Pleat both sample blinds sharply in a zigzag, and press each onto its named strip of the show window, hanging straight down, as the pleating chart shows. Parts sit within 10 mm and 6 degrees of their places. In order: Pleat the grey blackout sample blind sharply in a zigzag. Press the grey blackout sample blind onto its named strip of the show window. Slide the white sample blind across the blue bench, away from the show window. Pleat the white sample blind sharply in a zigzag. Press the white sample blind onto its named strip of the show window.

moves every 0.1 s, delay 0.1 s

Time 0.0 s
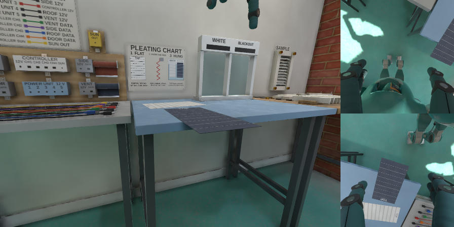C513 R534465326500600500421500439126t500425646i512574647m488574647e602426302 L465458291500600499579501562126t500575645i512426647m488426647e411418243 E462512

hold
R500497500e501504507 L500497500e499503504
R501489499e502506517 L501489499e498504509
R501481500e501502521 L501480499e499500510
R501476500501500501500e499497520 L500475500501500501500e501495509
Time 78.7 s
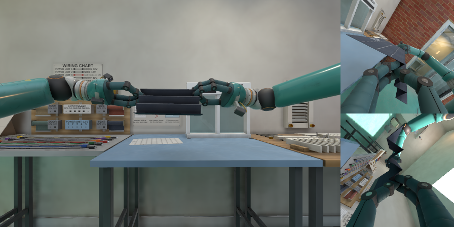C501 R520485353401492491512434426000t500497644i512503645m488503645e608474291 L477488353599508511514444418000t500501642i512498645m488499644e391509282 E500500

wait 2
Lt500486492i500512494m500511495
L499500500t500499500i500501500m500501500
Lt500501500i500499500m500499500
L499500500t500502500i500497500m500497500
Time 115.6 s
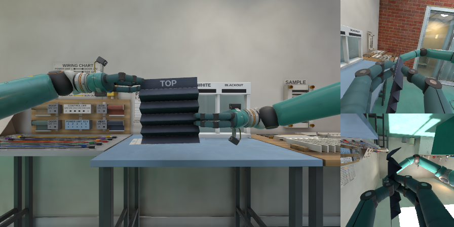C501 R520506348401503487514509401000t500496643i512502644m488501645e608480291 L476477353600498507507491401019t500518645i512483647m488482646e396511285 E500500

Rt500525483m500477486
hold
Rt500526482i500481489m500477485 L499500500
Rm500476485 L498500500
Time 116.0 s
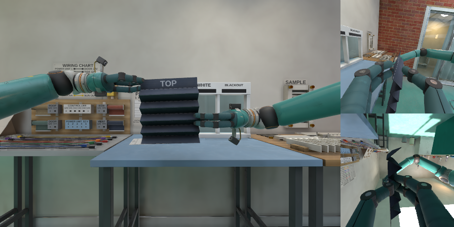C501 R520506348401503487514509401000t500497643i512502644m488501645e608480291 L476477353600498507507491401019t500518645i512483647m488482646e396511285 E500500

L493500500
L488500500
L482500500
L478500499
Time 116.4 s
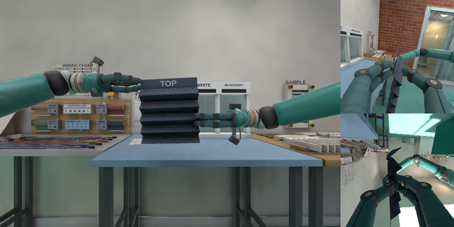C501 R520506348401503487514509401000t500497643i512502644m488501645e608480291 L471477353600498508507492401019t500518645i512483647m488482646e394510283 E500500

L480500500
L486501500
L494501500
L498500500
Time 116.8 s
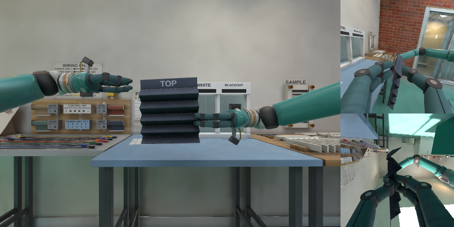C501 R520506348401503487514509401000t500497643i512502644m488501645e608480291 L465477353600498508507491401019t500518645i512483647m488482646e392510282 E500500

hold
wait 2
Le495495498
Le489487497
Le485482496
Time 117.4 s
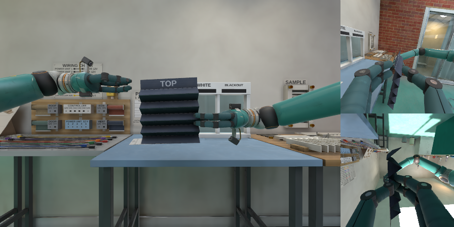C501 R520506348401503487514509401000t500497643i512502644m488501645e608480291 L465477353600498507507491401019t500518645i512483647m488482646e390507281 E500500

L500500500e485480496
Le487480497
Le488479497
Rm500475484 Le490480497
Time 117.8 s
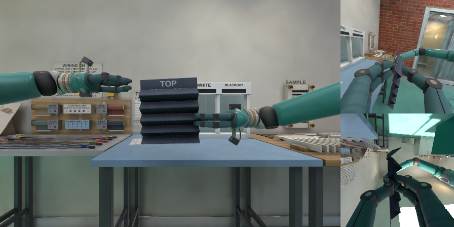C501 R520506348401503486514509401000t500497643i512502644m488501645e608480291 L465477353600498507507491401019t500518645i512483647m488482646e384499280 E500500

R500500500
hold
hold
hold
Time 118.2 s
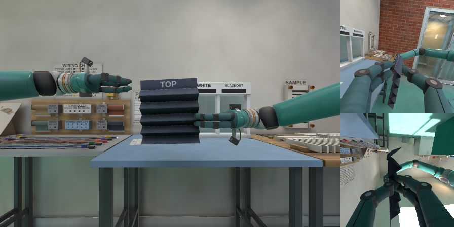C501 R520506348401503486514509401000t500497643i512502644m488501645e607480291 L465478353600498508507491401019t500518645i512483647m488482646e383496279 E500500

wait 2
B501498501
B503495501
B505492502
B506490503
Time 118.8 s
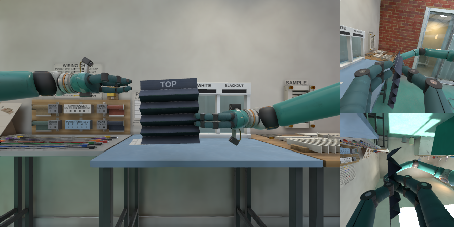C501 R520506348401503487514509401000t500497643i512502644m488501645e608480292 L465478353600497508507491401019t500518645i512483647m488482646e384496280 E500500

B507488503
B509485504
B510483505
B511481505
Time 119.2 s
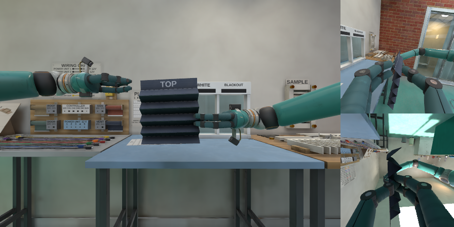C501 R520506348401503487514509401000t500497643i512502644m488501645e609480292 L465478353600497508507491401019t500518645i512483647m488482646e384496280 E500500

B513479505
B514477506
B515475507
B516473507
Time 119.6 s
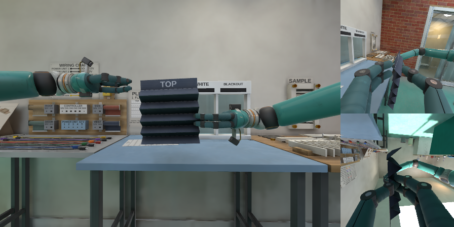C501 R520506348401503487514509401000t500497643i512502644m488501645e609480293 L465478353600497508507491401019t500518645i512483647m488482646e384496280 E500500

B517471508
B518470508
Rm500475483 B519468509
B520466509
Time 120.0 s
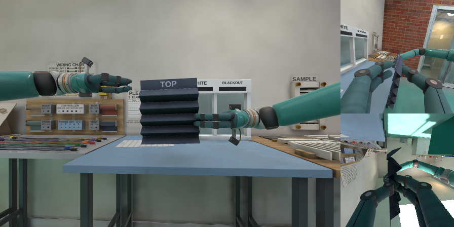C501 R520506348401503487514509401000t500497643i512502644m488501645e609480293 L465478353600498508507491401019t500518645i512483647m488482646e385496280 E500500

B521465509
B522464509
B522463510
B523462511
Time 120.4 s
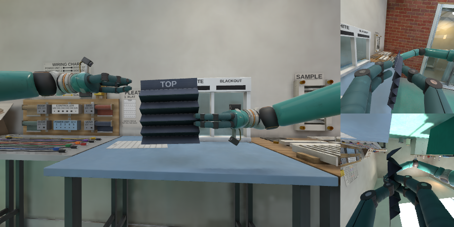C501 R520506348401503487514509401000t500497643i512502644m488501645e609480293 L465478353600498508507491401019t500518645i512483647m488482646e385496280 E500500

B523462511
B523461510
B524460510
B524460511
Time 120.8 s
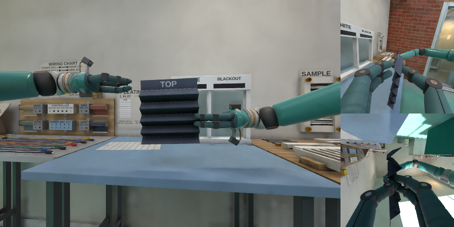C501 R520506348401503487514509401000t500497643i512502644m488501645e609480293 L465478353600498508507491401019t500518645i512483647m488482646e385496280 E500500

B524460511
B524460511
B524460511
B524460511
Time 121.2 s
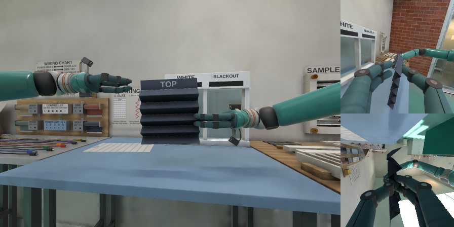C501 R520506348401503487514509401000t500497643i512502644m488501645e609480293 L465478353600498508507491401019t500518645i512483647m488482646e385496280 E500500

B524461510
Rt500525483i500482490m500474482 B523461510
B523462510
B522463510
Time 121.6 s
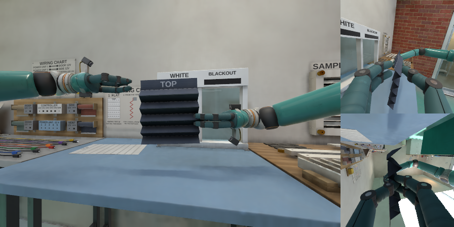C501 R520506348401503487514509401000t500497643i512502644m488501645e609480293 L465478353600498508507491401019t500518645i512483647m488482646e385496280 E500500

B522464510
B521465510
B520466509
L500500500 B520467509
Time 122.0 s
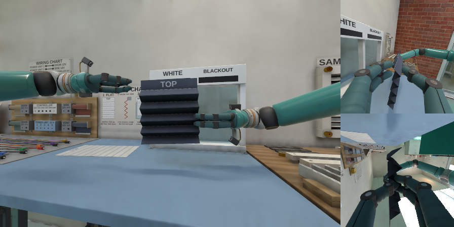C501 R520506348401503486514509401000t500497643i512502644m488501645e609480293 L465478353600498508507491401019t500518645i512483647m488482646e385496280 E500500

B519469508
B517471508
B516473507
B515474507
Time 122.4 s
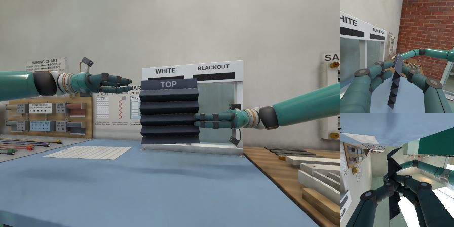C501 R520506348401503486514509401000t500497643i512502644m488501645e609480292 L465478353600498508507491401019t500518645i512483647m488482646e384496280 E500500

B514476506
B513478506
B512481506
B511483505
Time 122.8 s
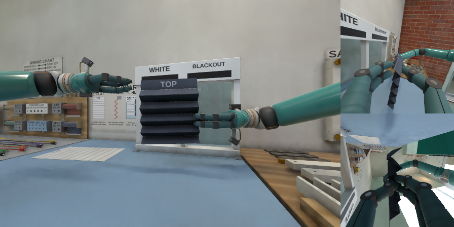C501 R520506348401503486514509401000t500497643i512502644m488501645e608480292 L465478353600498508507491401019t500518645i512483647m488482646e384496280 E500500

B509485504
B507487503
B506489503
B505492502
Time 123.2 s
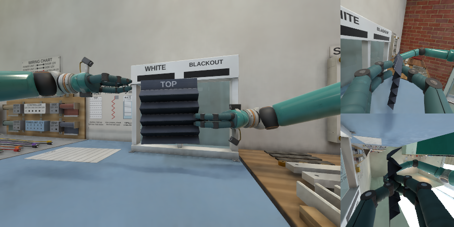C501 R520506348401503486514509401000t500497643i512502644m488501645e608480292 L465478353600498508507491401019t500518645i512483647m488482646e383496280 E500500

B504495501
B502497501
hold
hold
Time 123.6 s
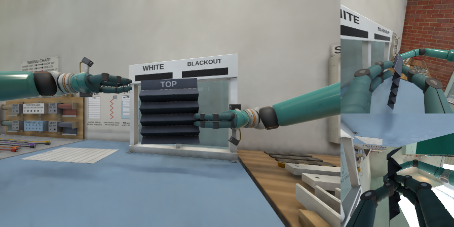C501 R520506348401503486514509401000t500497643i512502644m488501645e607480291 L465478353600498508507491401019t500518645i512483647m488482646e383496279 E500500

hold
hold
hold
hold
R503497499499501500500 L503498498495500498500t500498500i500503500m500502500
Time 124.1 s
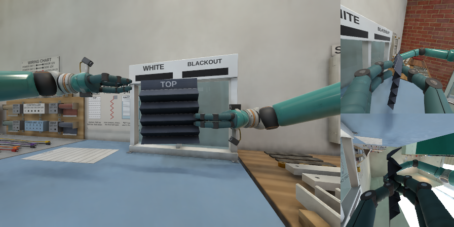C501 R520506348401503487514509401000t500497643i512502644m488501645e607480291 L465478353600498508507491401019t500518645i512483647m488482646e383496279 E500500

R508492499498502501500 L508495497488500496500t500496500i500506500m500505500
R516486499497504501500 L515491494478500492500t500496500
R523481500495505502500 L522487492469499488500t500496500i500506499m500505500
R530476503493506503500m500473481 L528485491460499485500t500496500i500506499m500505500
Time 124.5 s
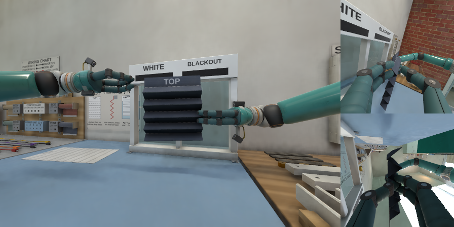C501 R525502348400501491509505401000t500497643i512502644m488501645e613477287 L469475351599491509506467406011t500515645i512487647m488486646e382497278 E500500

R534476507492507503500 L532485491454499483500t500496500i500505500m500505500e496498496
R536478512493508503500 L534485494452499482500t500496500i500505500m500505500e498495499
R536480516493507503500 L535485496453499482500t500496500i500504500m500505500e502494504
R532485518493506502500 L536487499452499482500t500496500i500504500m500505500
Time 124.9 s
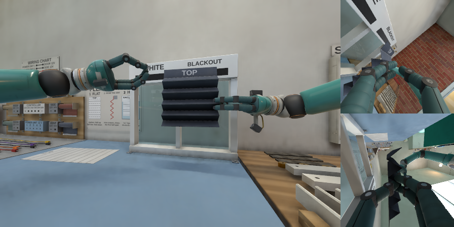C501 R541491354400496503497493400000t500497643i512502644m488500645e618473282 L485467348594476525489411455000t500510645i512494647m488492647e382496279 E500500

R526489518495505502500 L536488502452499482500t500496500
R518492513497504502500 L537489505452498482500t500497499i500503499m500503499
R511496508498502501500 L538490507452498483500t500487494i500511495m500511495
R506499504499501500500 L539491509453499483500t500476485i500520489m500520489
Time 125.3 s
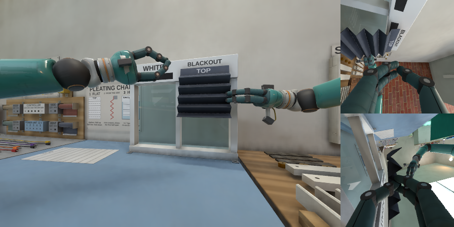C501 R549488359401495509492487401000t500497643i512502644m488500645e618473282 L499463350587476543467407514000t500507645i512496646m488496646e389492286 E500500

L539492512452499482500t500473482i500522487m500522487e536498528
L540494516452498482500t500481488i500516491m500515491e543501528
L540495518453499483500t500489493i500510495m500509495e547498527
L537495518457499485500t500496497i500504498m500504498e546495523
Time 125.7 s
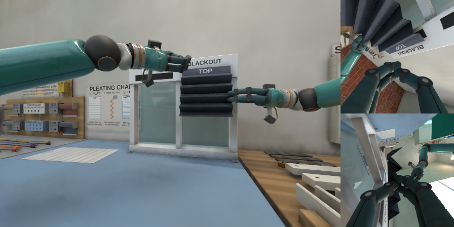C501 R550487360401495509491487401000t500497643i512502644m488500645e618473282 L517459356581489557446449567000t500501642i512500645m488500644e406491298 E500500

L532498517463499487500t500502500i500499500m500499500
L523497513474499490500t500503501i500497501m500497501
L513500508484499494500t500503501
L505500504492499498500m500498501
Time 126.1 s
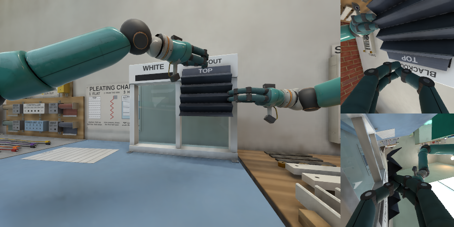C501 R550487360401495510491487401000t500497643i512502644m488500645e618473282 L529459362580504560441496580000t500504643i512498646m488497645e420490303 E500500

hold
hold
hold
hold
R500500504 L500500509
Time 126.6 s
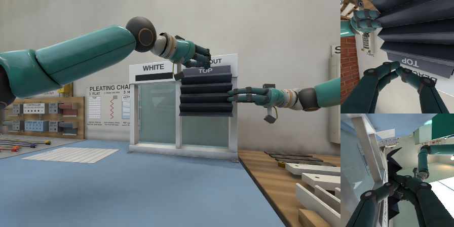C501 R550487360401495510491487401000t500497643i512502644m488500645e618473282 L530459363580506560440500580000t500505643i512498646m488497646e421489304 E500500

R501500509501500500500 L502500518
R502500513503500500500 L504501524
R502500513503500499500 L506501525
R502500510 L507500524
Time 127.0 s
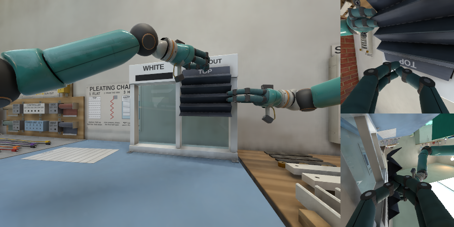C501 R551487364401495509491489401000t500497643i512502644m488500645e614475286 L531459371580506560440500580000t500505643i512498646m488497646e424486305 E500500

R501500507501500500500 L506499520t500502500i500498500
L505500518
Rt500524484m500472480 L504502517
L503502514i500499501
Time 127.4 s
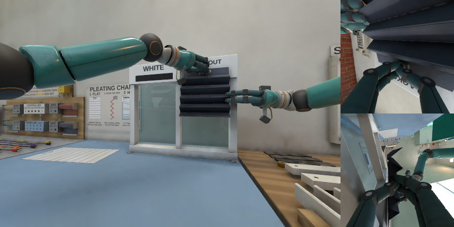C500 R551487365401495509491490401000t500498643i512503645m488501645e614475287 L533458379580505560440500580000t500505642i512497645m488497646e428482307 E500500

L503502513t500498500i500503499m500504498
L504502513500500500500t500494498i500510496m500510495
L504502514t500498500i500508497m500508497
L504502515t500503502i500505499m500505499
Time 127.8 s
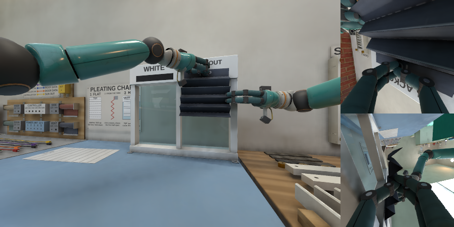C500 R551487366401495510491490401000t500497643i512502645m488501645e614476288 L534459381581505559441500581000t500500640i512495646m488495645e429481307 E500500

Lt500503503m500504500
hold
hold
Lm500505499
Lt500503502i500506499
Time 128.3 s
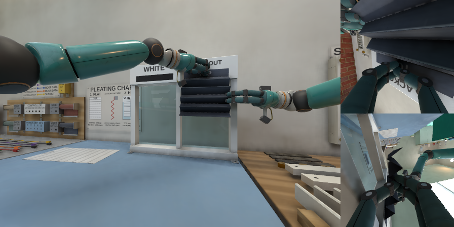C500 R551487366401495509491490401000t500497643i512502645m488501645e614476288 L534459381581505558442500581000t500499641i512495646m488494646e429480307 E500500

hold
R502501506
L505502514
L504502510
L502502505
L500502497
L498502488
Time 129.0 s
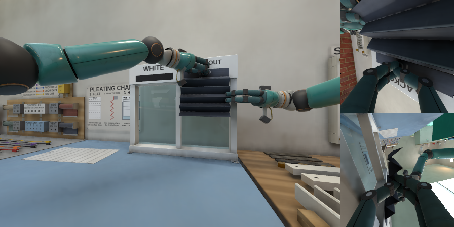C500 R551487365401495509491490401000t500498643i512503645m488501645e614475287 L533459379580505559441499580000t500502642i512496647m488495646e428481307 E500500

R502501504t500526480i500479487m500477486 L495501480t500500501m500505499
R501501501 L493501478t500498500i500505498m500505498
R500501499e500495500 L494501482t500497499i500505497
R500501498e500495499 L496500487m500506497
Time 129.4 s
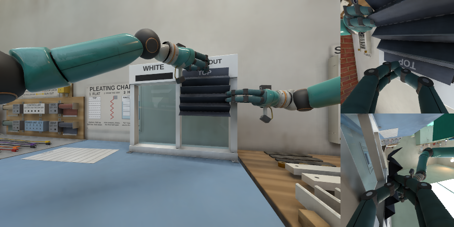C501 R551487365401495510491491401000t500498643i512503645m488501645e614474286 L531459370580506560440500580000t500502643i512497647m488496646e423486305 E500500

R500500498 L498499493t500496499i500506497
Lt500495498i500507497m500507497
Lt500501501i500503499m500503499
R500500500 Lt500503501i500501499m500502499
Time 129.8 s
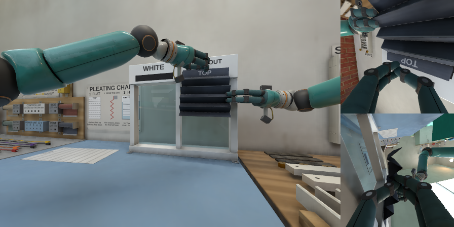C501 R551488364401495509492491401000t500498643i512502645m488501645e614474286 L530459369580505560440500580000t500502643i512497647m488496646e422487304 E500500

Lm500501499
Li500501499
Lm500502499
hold
Rt500520487i500484491m500481489 Lm500502499
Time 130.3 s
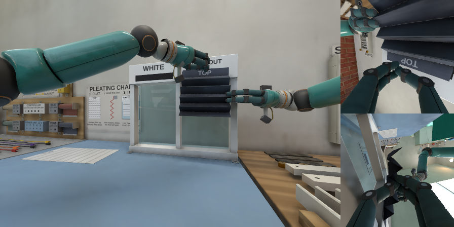C501 R551488364401495509492491401000t500498643i512502645m488501645e614474286 L530459369580505560440500580000t500503643i512496646m488496646e422487304 E500500

Rt500507496i500494497m500493497 L498500499t500507501i500496500m500496500
Rt500499500i500501500m500501500 L495500497t500516502i500486500m500487500
Rt500498500i500502500m500502500 L490500495t500521502i500480500m500481500
R500500500t500498500i500503500m500503500 L486500493t500517501m500483500
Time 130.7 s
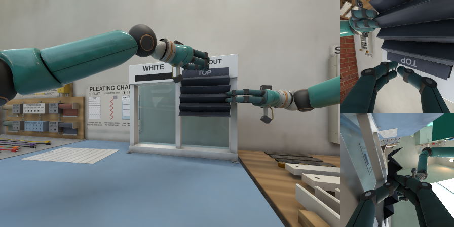C501 R551488364401495509492491401000t500495644i512504645m488503646e614474286 L528459367580506560440500580013t500516645i512486646m488487646e420487304 E500500

R501500499t500497500i500504500m500504500 L482500491
R503500499t500487501i500512501m500515501 L479500489t500504500
R507500498t500485501i500514501m500517500 L476500488t500501500
R513500497t500483501i500509501m500514500 L474500488
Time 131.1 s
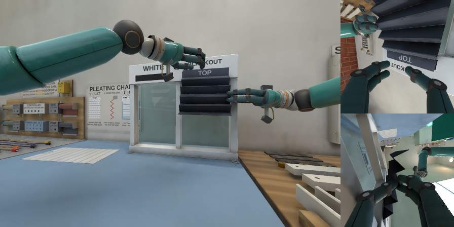C501 R551487363400495508492491401008t500489644i512513646m488514646e615474285 L519459363580505560440500580032t500526645i512476647m488476646e411488301 E500500

R519501491t500485502m500505501 L474501488
R520501482t500487502m500499501 L475501488
R508500466t500500501 L477500488
R497499454t500506500 L477499488
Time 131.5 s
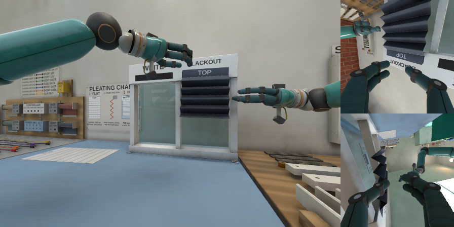C501 R558488355401495509491490401026t500474646i512517646m488518647e622471277 L508459358580506560440500580033t500526645i512476647m488476646e399488295 E500500

R491500451500499499500 L481499489
R489500455 L484500492
R491500467t500502500 L489501495
R494501479 L493501497
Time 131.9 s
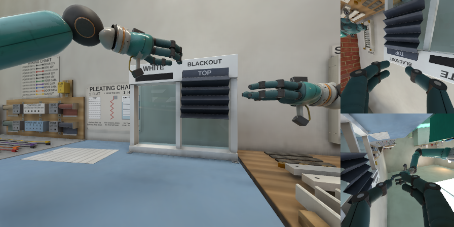C501 R554488336401495509491490401019t500481645i512517646m488517647e631466262 L501459354580505560440500580033t500526645i512476647m488476646e392487290 E500500

R497500490
R499500497500500500500
hold
hold
hold
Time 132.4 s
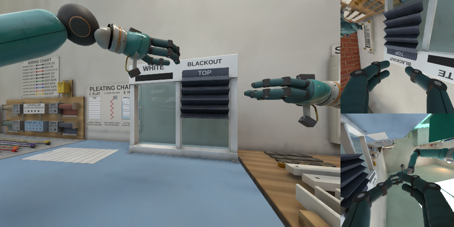C501 R553488334401495509491491401019t500482646i512517646m488517647e632465260 L500459354580506560440500580033t500526645i512476647m488476646e392487290 E500500

hold
B500502500
B501505500
B502508501
B503511501
B503514501
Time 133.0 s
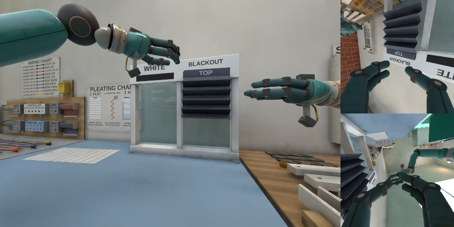C501 R553488334401495509491491401019t500482646i512517646m488517647e631465261 L500459354580506560440500580033t500526645i512476647m488476646e391487290 E500500

B503516501
B504518501
B504520502
B505522502
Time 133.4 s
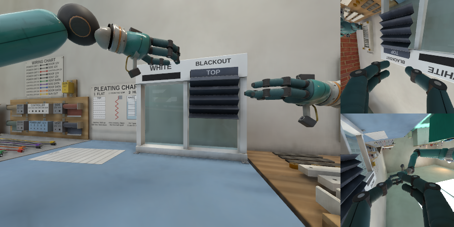C501 R553488334401495509491491401019t500482646i512517646m488517647e631465261 L500459353580505560440500580033t500526645i512476647m488476646e390487290 E500500

B505525502
B506527502
B506529502
B506531502
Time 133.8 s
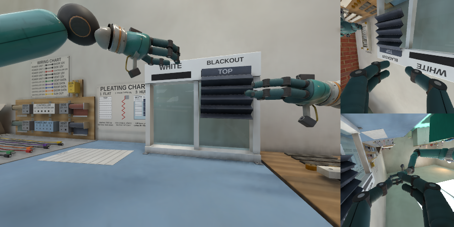C501 R553488334401495509491491401019t500482646i512517646m488517647e630465261 L500459354580505560440500580033t500526645i512476647m488476646e390487290 E500500

B507532502
B507534503
B508535503
B508537503
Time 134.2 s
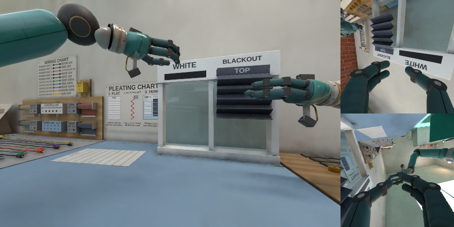C501 R553488334401495509491490401019t500482646i512517646m488517647e630465261 L500459354580506560440500580033t500526645i512476647m488476646e390487290 E500500

B508537503
B508539503
B508539503
B508539503
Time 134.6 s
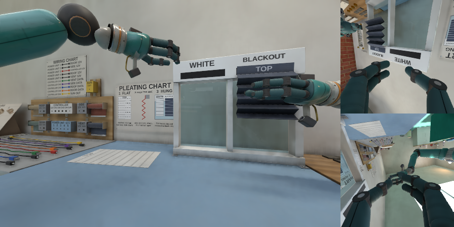C501 R553488334401495509491491401019t500482646i512517646m488517647e630465261 L500459354580506560440500580033t500526645i512476647m488476646e389487290 E500500

B509540503
B509541503
B509541503
B508540503
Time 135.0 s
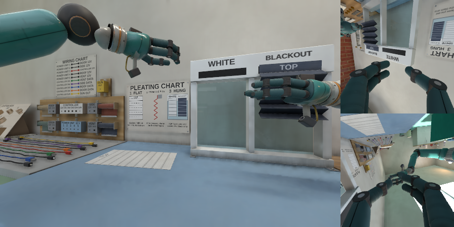C501 R553488334401495509491490401019t500482646i512517646m488517647e630465261 L500459354580506560440500580033t500526645i512476647m488476646e389487290 E500500

B508539503
B508539503
B508538503
B508538502
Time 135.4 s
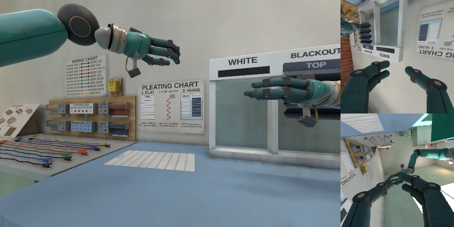C501 R553488334401495509491491401019t500482646i512517646m488517647e630465261 L500459354580506560440500580033t500526645i512476647m488476646e390487290 E500500

B508537502
B508535503
B507534503
B507532502
